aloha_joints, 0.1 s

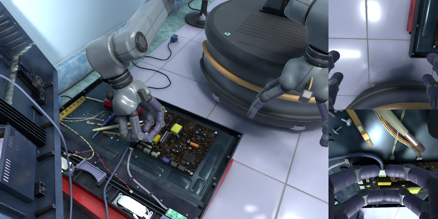R joints 6 29 -17 93 56 -84 -165, 560 -223 88, -2 46 -89, -100 -2 1, 7, tips 22 -14 157, 22 12 157, -22 7 154, -22 -6 154. L joints -10 2 -30 123 -3 -113 118, 422 96 203, 0 0 -100, 0 -100 0, 151, tips 22 88 176, 22 -88 176, -22 -88 176, -22 88 176. Torso joints 74. Camera 975 55 666, -63 -36 -69, -51 86 2
[-0.174, 0.036, -0.522, 2.144, -0.060, -1.975, 2.067, 1.00, 0.022, 0.088, 0.176, 0.022, -0.088, 0.176, -0.022, -0.088, 0.176, -0.022, 0.088, 0.176, 0.113, 0.501, -0.303, 1.630, 0.973, -1.467, -2.882, 0.05, 0.022, -0.014, 0.157, 0.022, 0.012, 0.157, -0.022, 0.007, 0.154, -0.022, -0.006, 0.154, 0.074]

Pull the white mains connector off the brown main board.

[-0.174, 0.037, -0.522, 2.143, -0.060, -1.973, 2.067, 1.00, 0.022, 0.088, 0.176, 0.022, -0.088, 0.176, -0.022, -0.088, 0.176, -0.022, 0.088, 0.176, 0.113, 0.505, -0.302, 1.646, 0.972, -1.476, -2.871, 0.00, 0.022, 0.006, 0.142, 0.022, -0.016, 0.134, -0.022, -0.019, 0.134, -0.022, 0.019, 0.135, 0.075]
